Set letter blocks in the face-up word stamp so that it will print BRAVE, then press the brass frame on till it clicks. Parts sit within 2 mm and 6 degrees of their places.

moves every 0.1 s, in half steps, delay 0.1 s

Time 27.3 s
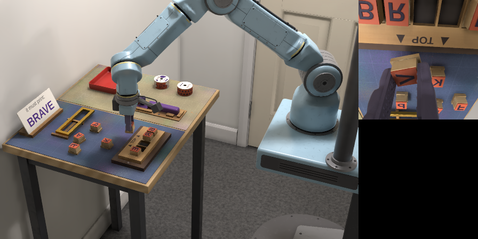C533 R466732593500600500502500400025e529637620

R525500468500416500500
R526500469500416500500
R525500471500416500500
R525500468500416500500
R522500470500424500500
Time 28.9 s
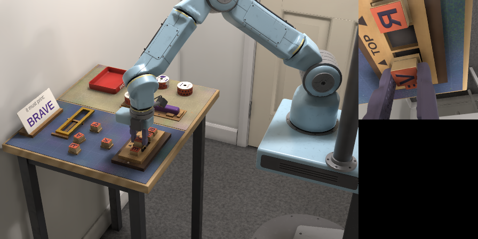C533 R476736581501600500592499460025e528638623

R500516500
R500510500
R500508500
hold
hold
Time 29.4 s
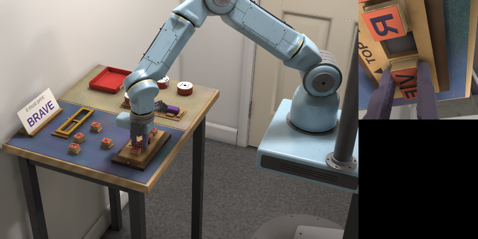C533 R476739581501600500592499460025e527639622

R500502500500500500513
hold
hold
hold
R500498500
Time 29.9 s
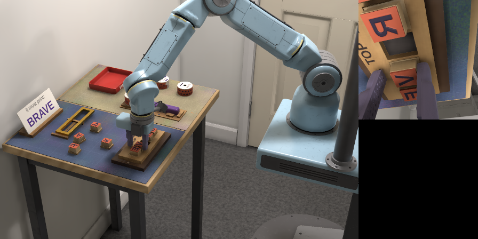C533 R476739581501600500592499460038e526640622

R504490499
R509482498
R506476498e508490506
R500478500
R482488507500488500500
